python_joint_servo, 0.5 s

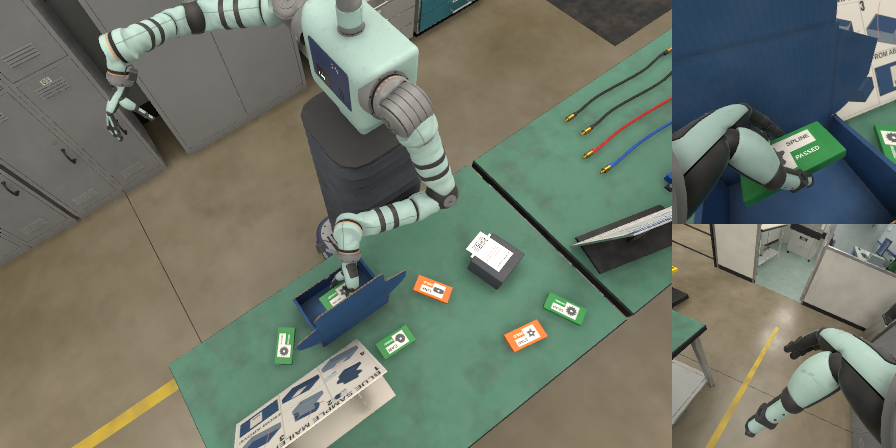R joints 67 55 -37 86 103 -93 81, 572 -201 454, -8 43 -90, 99 -8 -13, 81, tips 13 -10 103, 18 89 104, 3 90 105. L joints -14 24 -6 119 7 -95 144, 352 404 126, 57 0 -82, 0 -100 1, 32, tips 15 -9 105, 12 -69 106, 5 -38 53. Torso joints 451. Base. Camera 450 764 1320, -16 -42 -90, -83 55 -11
right.servo_j([1.174, 0.964, -0.639, 1.494, 1.794, -1.626, 1.406])
right.gripper.move(0.081)
right.move_thumb(0.013, -0.010, 0.103)
right.move_index(0.018, 0.089, 0.104)
right.move_middle(0.003, 0.090, 0.105)
left.servo_j([-0.252, 0.425, -0.112, 2.075, 0.117, -1.649, 2.513])
left.gripper.move(0.032)
left.move_thumb(0.015, -0.009, 0.105)
left.move_index(0.012, -0.069, 0.106)
left.move_middle(0.005, -0.038, 0.053)
torso.move(0.451)
base.move(0.000, 0.000, 0.000)

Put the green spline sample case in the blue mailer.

right.servo_j([1.175, 0.964, -0.639, 1.494, 1.795, -1.627, 1.406])
left.servo_j([-0.224, 0.429, -0.154, 1.930, 0.032, -1.539, 2.553])
left.gripper.move(0.017)
left.move_thumb(0.014, -0.034, 0.101)
left.move_index(0.015, -0.045, 0.102)
left.move_middle(0.005, -0.037, 0.054)
